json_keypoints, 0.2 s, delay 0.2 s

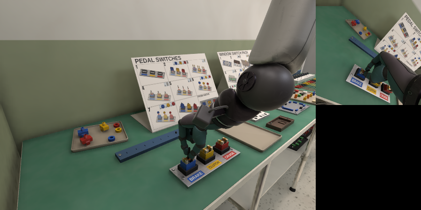R 389 -149 64, 7 -3 -100, 92 -38 8, 0, tips 15 38 124, 16 55 125, 6 44 67, -10 41 60, -21 40 54. Base. Camera 265 191 330, 50 -78 -36, -84 -54 0
{"arm": {"points": [380.1, -145.4, 183.3, 379.6, -145.7, 62.9, 398.1, -153.2, 64.5], "thumb": [15.2, 38.3, 123.9], "index": [16.4, 55.3, 125.4], "middle": [6.5, 43.7, 66.7], "ring": [-9.9, 41.0, 59.9], "little": [-21.3, 40.3, 54.3]}, "base": [0.0, 0.0, 0.000]}

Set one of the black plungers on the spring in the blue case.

{"arm": {"points": [380.2, -145.5, 183.3, 377.6, -144.8, 62.7, 400.2, -154.1, 64.7], "thumb": [15.0, 31.5, 124.2], "index": [15.3, 62.2, 125.7], "middle": [6.5, 43.6, 67.6], "ring": [-9.9, 41.0, 60.9], "little": [-21.3, 40.3, 55.3]}}
